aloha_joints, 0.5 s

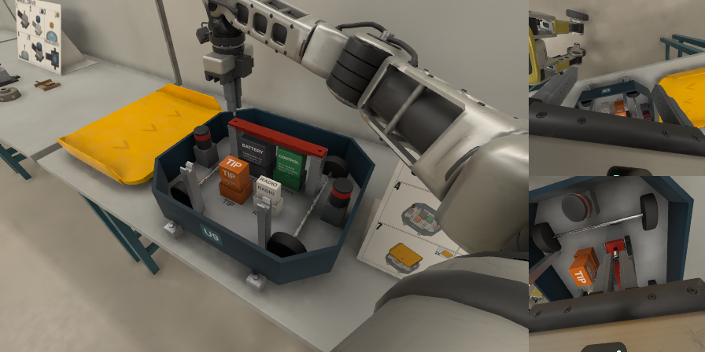R joints 85 27 -67 50 -107 103 -6, 593 -261 201, 0 0 -100, 45 -89 0, 10. L joints 124 37 -86 97 -59 110 156, 380 150 405, 0 0 -100, 100 0 0, 110. Torso joints 461. Base. Head -32 45. Camera 109 -44 487, 60 -37 -71, -53 -85 0
[2.167, 0.653, -1.503, 1.686, -1.026, 1.918, 2.719, 1.00, 1.491, 0.471, -1.174, 0.876, -1.864, 1.802, -0.112, 0.09, 0.461, 0.000, 0.000, 0.000, -0.557, 0.784]

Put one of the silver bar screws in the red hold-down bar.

[2.167, 0.653, -1.503, 1.686, -1.026, 1.918, 2.719, 1.00, 1.478, 0.475, -1.174, 0.886, -1.864, 1.791, -0.106, 0.00, 0.461, 0.000, 0.000, 0.001, -0.555, 0.784]
